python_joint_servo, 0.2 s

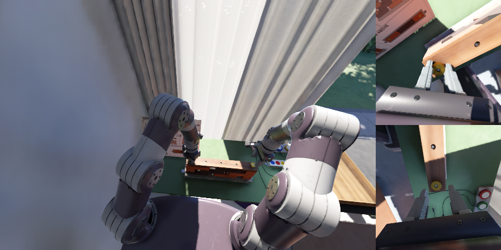R joints 22 20 28 102 0 30 60, 397 -326 231, 0 0 -100, 99 13 0, 44. L joints -26 38 7 116 0 19 165, 384 33 187, 0 0 -100, -65 -76 0, 27. Torso joints 817. Base. Camera 21 9 891, 66 8 -74, 12 -99 0
right.servo_j([0.389, 0.341, 0.492, 1.776, 0.003, 0.529, 1.053])
right.gripper.move(0.044)
left.servo_j([-0.450, 0.658, 0.120, 2.021, -0.007, 0.337, 2.888])
left.gripper.move(0.027)
torso.move(0.817)
base.move(0.000, 0.000, 0.000)

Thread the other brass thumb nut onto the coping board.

right.servo_j([0.386, 0.330, 0.494, 1.782, -0.008, 0.528, 0.577])
left.servo_j([-0.453, 0.659, 0.121, 2.022, -0.003, 0.335, 2.887])
left.gripper.move(0.000)
